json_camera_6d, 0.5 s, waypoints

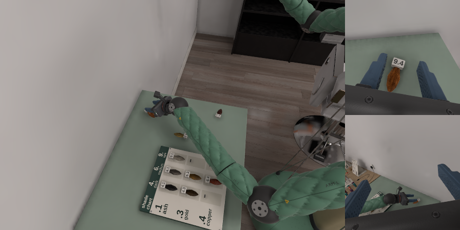R 216 -621 937, -82 50 -28, -55 -55 63, 110. L -110 -46 1135, -66 -4 75, 61 -62 50, 50. Base. Camera 916, -1 -63 -78
{"right": {"position": [0.216, -0.621, 0.937], "rotation": [-0.163, -0.668, -0.726, -0.549, -0.550, 0.629], "gripper": 0.110}, "left": {"position": [-0.110, -0.046, 1.135], "rotation": [-0.442, -0.787, -0.431, 0.612, -0.616, 0.497], "gripper": 0.050}, "base": [0.000, 0.000, 0.000]}

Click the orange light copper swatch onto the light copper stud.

{"right": {"position": [0.217, -0.620, 0.936], "rotation": [-0.163, -0.667, -0.727, -0.549, -0.551, 0.629], "gripper": 0.110}, "left": {"position": [-0.135, -0.028, 1.179], "rotation": [-0.392, -0.829, -0.400, 0.712, -0.548, 0.438], "gripper": 0.050}, "base": [0.000, 0.000, -0.001]}
